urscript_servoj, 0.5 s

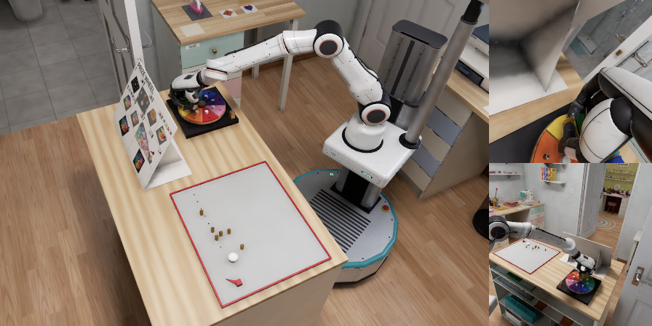R joints 54 34 85 -47 32 47, 471 -638 56, 2 -8 -100, 18 -98 8, 0, tips 25 51 154, 26 79 156, 10 64 89, -14 61 79, -31 60 72. Torso joints 464. Base. Camera 1360 394 1267, -52 -40 -75, -65 75 5
servoj([0.9363, 0.5992, 1.4845, -0.8149, 0.5537, 0.8244])
rq_move(255)
set_thumb([0.025, 0.051, 0.154])
set_index([0.026, 0.079, 0.156])
set_middle([0.010, 0.064, 0.089])
set_ring([-0.014, 0.061, 0.079])
set_little([-0.031, 0.060, 0.072])
set_torso([0.464])
set_base([0.000, 0.000, 0.0000])

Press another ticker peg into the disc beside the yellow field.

servoj([0.9369, 0.6068, 1.4901, -0.8265, 0.5421, 0.8439])
set_thumb([0.026, 0.062, 0.150])
set_index([0.028, 0.068, 0.151])
set_little([-0.030, 0.060, 0.072])
set_base([0.000, 0.000, -0.0001])
